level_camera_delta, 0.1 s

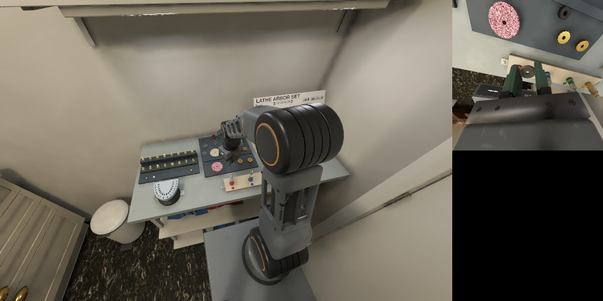R 21 551 432, 0 100 1, 77 -1 64, 25. Base. Camera 664, 0 75 67, 100 0 0

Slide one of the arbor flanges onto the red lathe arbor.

R504491457499504500475 B500500500
